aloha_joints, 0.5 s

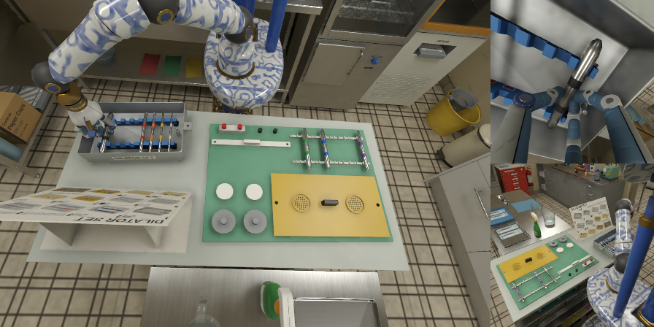R joints 37 52 -27 75 23 59 21, 392 -456 36, -3 -1 -100, 2 -100 1, 10, tips 0 -23 147, 9 5 143, -2 6 145. Torso joints 583. Base. Camera 811 1 732, -42 7 -91, -2 100 8
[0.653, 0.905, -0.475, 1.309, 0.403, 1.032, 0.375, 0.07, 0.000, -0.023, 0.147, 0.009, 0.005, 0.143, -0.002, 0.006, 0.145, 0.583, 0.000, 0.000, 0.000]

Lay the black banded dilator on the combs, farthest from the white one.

[0.654, 0.906, -0.475, 1.307, 0.403, 1.033, 0.375, 0.17, 0.000, -0.030, 0.146, 0.017, 0.010, 0.144, -0.011, 0.010, 0.145, 0.583, 0.000, 0.000, 0.000]
